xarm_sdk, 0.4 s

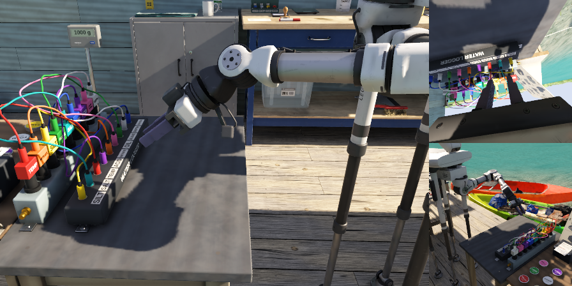R 794 43 160, 74 -26 -62, 33 94 0, 28. Base. Camera 862 699 479, -26 -85 -46, -95 30 -1
arm.set_servo_cartesian([793.9, 43.2, 160.1, 179.9, 51.9, 160.8])
arm.set_gripper_position(213)
base.move(0.0, 0.0, 0.0)

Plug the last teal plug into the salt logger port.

finish()
